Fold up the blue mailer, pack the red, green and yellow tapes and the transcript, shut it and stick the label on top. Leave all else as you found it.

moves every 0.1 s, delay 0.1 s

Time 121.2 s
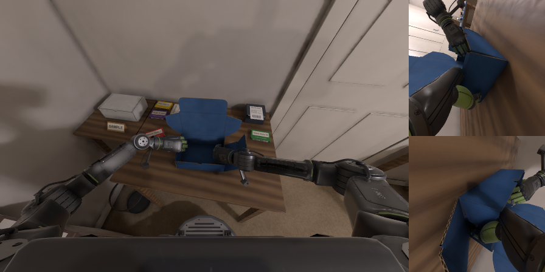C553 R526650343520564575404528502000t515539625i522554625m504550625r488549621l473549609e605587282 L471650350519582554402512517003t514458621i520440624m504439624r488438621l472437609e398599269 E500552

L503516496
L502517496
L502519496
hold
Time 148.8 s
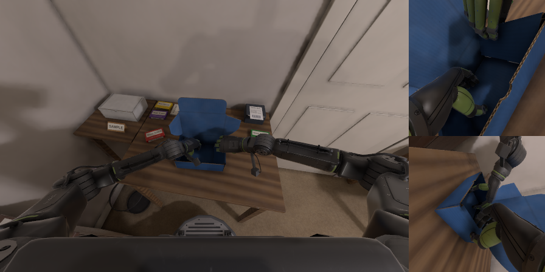C552 R526635340493588548401489506027t515527623i521570624m504568624r488567621l472569610e616573280 L489653343500600509444508417058t515490625i521417626m504417625r487417622l472415610e408598283 E500552

R509474496494508515500t500500501m500497501r500495500l500495500 Lt505491500
R512479498492508515500m500496501r500495500l501494499
R514484501490508514500m500495500r500495500l501493499
R514489504489509512500l500494500
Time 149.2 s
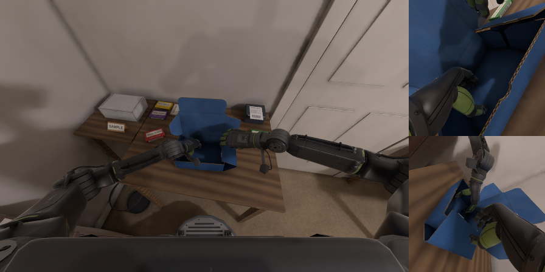C552 R530624338478589540407469520029t515525625i521575626m504565626r488562622l473564609e622568273 L489653343500600509444507417057t515490625i521417626m504417625r487417622l472415610e408598283 E500552

R515492505489509511500m500494500r500495500 Lt506491500
R517494505488509511500m500495500
R518494505488509512500t500505499i500497499m500499499r500504500l500505500
R518494505488509512500t501516496i500491498m501498498r500504500l500504500
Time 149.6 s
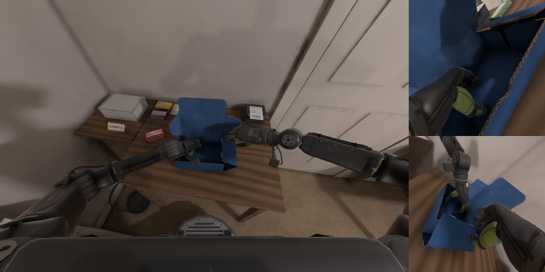C552 R536620339469590529416459536026t515525625i521575626m504559626r488557622l472559609e625567269 L489653343500600509444507417057t515490624i521417626m504417625r487417622l472415610e408598283 E500552

R517494505488509512500t500506500i500495500m500498500r500499500l500499500
R518494506488509511500t500502501i500497501m500498501r500496500
R517494505488508511500t500499502i500498501
R517495505488508512500t500503500i500495500
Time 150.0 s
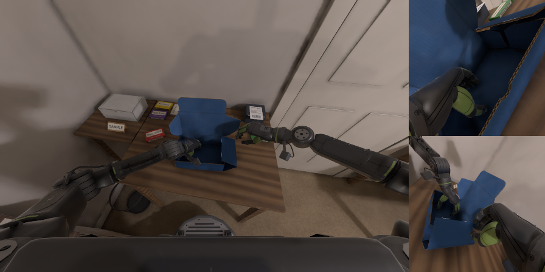C552 R544618341456588518430453554014t515534624i521569625m504557625r487558622l472560609e627568263 L489653343500600509444507417057t515490624i521417626m504417625r487417622l472415610e408598283 E500552

R516496506488509512500t500504500i500494500
R514496508488509511500i500495500
R512497509488509511500i500495500 Lt506490500
R511497511488509511500i500494500
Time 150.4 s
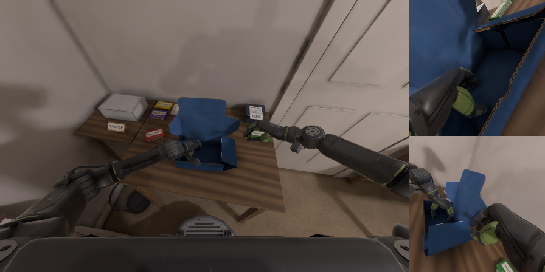C552 R551615343440580509449454573007t515537624i521562626m504556625r488556622l472559609e628569259 L489653343500600509444507417057t515490624i521417626m504417625r487417622l472415610e408598283 E500552

R508499512488509511500i500495500e497509499 Lt507490500
R505500513488509511500t501511496i500495498m500497499e495515499
R504501514488509511500t500501500i500498500m500499500e494516501
R502502516488509511500t500498501e493515503
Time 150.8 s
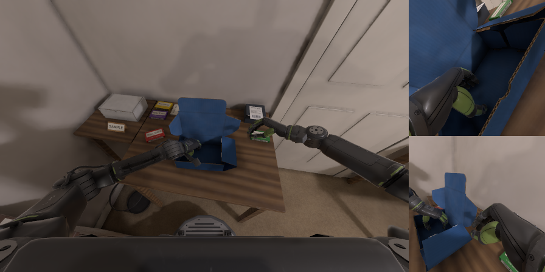C552 R555614348428569504468461586000t516542623i521555625m504555625r488556622l472559609e626575259 L489653343500600509444507417057t515489624i521417626m504417625r487417622l472415610e408598283 E500552

R500503518488509511500e491515506
R498504519489509511500m500501500e490515507
R498503519489509511500
R498504519488509512500
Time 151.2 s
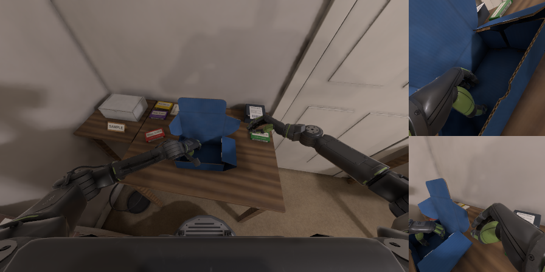C552 R555615354419558503484472595002t515538625i521556626m504555625r488556622l472559609e623580261 L489653343500600509444507417057t515489624i521417626m504417625r487417622l472415610e408598282 E500552

R497504519488509511500e491511509
R496504518488509511500e491511508
R495503516489509511500
R491503513489509510500
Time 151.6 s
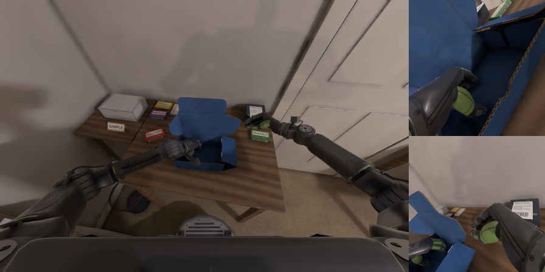C552 R554615362410543505500488599003t515538625i521556626m504556625r488556622l472559609e619584265 L489653343500600509444507417057t515489624i521417626m504417625r487417622l472415610e408598283 E500552

R475504509493506506500
R461504505497502503500
R471502502
hold
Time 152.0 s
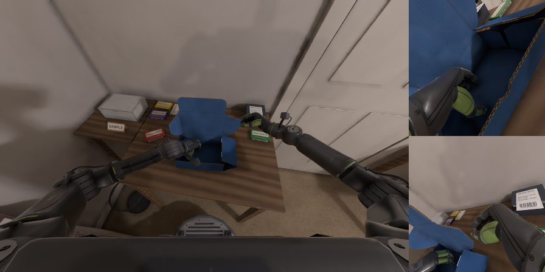C552 R543617366406534509510500600003t515538625i521556626m504556625r488556622l472559609e615586270 L489653343500600509444507417057t515489624i521417626m504417625r487417622l472415610e407598283 E500552

hold
hold
hold
hold
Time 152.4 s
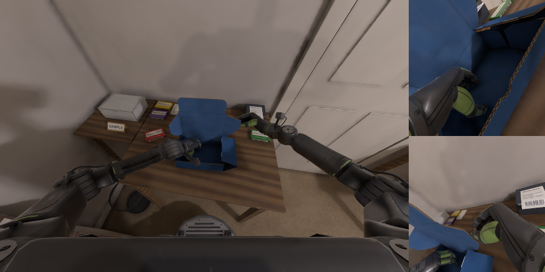C552 R541617366406534509510500600003t515538625i521556626m504556625r488556622l472559609e615586271 L489653343500600509444507417057t515489624i521417626m504417625r487417622l472415610e408598283 E500552

R500502501
hold
hold
hold
R521498500t500489500i500511500m500511500r500511500l501508500
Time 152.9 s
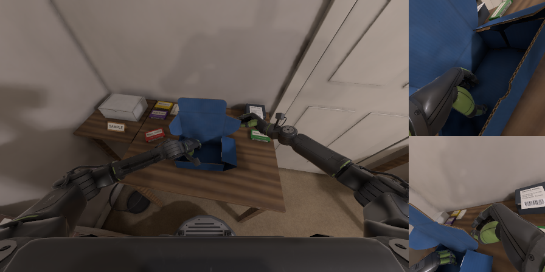C552 R541617366406534509510500600003t515538625i521556626m504556625r488556622l472559609e615586271 L489653343500600509444507417057t515489624i521417626m504417625r487417622l472415610e408598283 E500552

R539497498501499499500t500477500i500522500m500518500r500518500l500520500
R533497495506496497500t500472500i500526500m500523501r500524500l500526500
R514498492512493495500i500519499m500516500r500516500l499519500
R505498490514492493500m500513499r500512500l501509499
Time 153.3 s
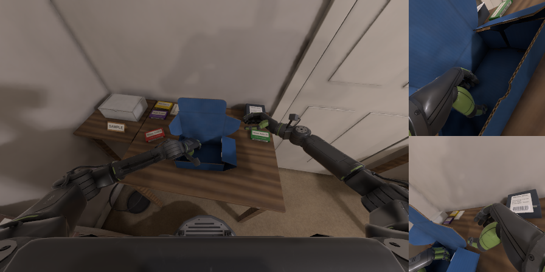C552 R553616364407536508505493600049t515514625i521579626m504576626r487578622l472582610e617587266 L489653343500600509444507417057t515490624i521417626m504417625r487417622l472415610e407598283 E500552

R502498487514491493500i500504500m500507500l501503499
R501498486514491493500m500504500
R501498485514491494500
R501498485514490494500
